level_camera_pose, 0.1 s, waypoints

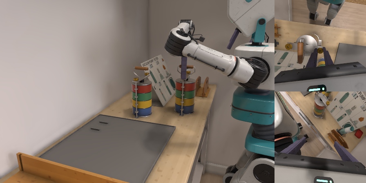R 593 178 1367, -39 92 1, -32 -15 94, 128. L 242 287 1185, 0 100 0, -13 0 -99, 25. Base. Camera 1376, -1 30 95, 100 2 0
R648544592461592501468485594128 L561572546500600500487500401025 B500500500

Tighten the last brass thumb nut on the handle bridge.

R648544592460592500467485593128 L561572546500600500418500442000 B501500500
